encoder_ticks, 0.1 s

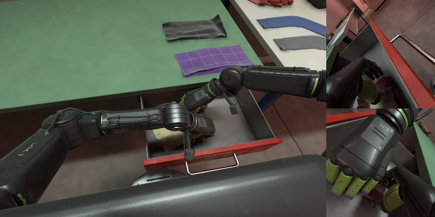R joints 65 60 -95 108 99 -43 -55, 370 -183 716, 2 -3 -100, 0 100 -3, 42, tips 15 18 125, 21 75 125, 4 75 125, -12 76 122, -28 78 109. L joints 51 3 -91 100 43 -56 7, 273 -185 712, 6 -1 -100, -1 100 -1, 42, tips 15 -18 125, 21 -75 125, 4 -75 125, -13 -76 121, -28 -78 109. Torso joints 342. Base. Head -10 60. Camera 88 -13 1294, 49 -8 -87, -17 -99 0
2793,2733,967,3278,3173,1555,1418,42,15,18,125,21,75,125,4,75,125,-12,76,122,-28,78,109,2632,2084,1015,3185,2542,1407,2132,42,15,-18,125,21,-75,125,4,-75,125,-13,-76,121,-28,-78,109,342,0,0,2048,1939,2730

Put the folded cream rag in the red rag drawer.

2810,2751,979,3297,3183,1532,1425,42,15,17,124,21,75,126,4,76,126,-12,76,122,-27,78,109,2647,2074,1028,3201,2553,1381,2144,42,15,-18,125,21,-75,125,4,-75,125,-12,-75,121,-28,-78,109,342,0,0,2048,1939,2730
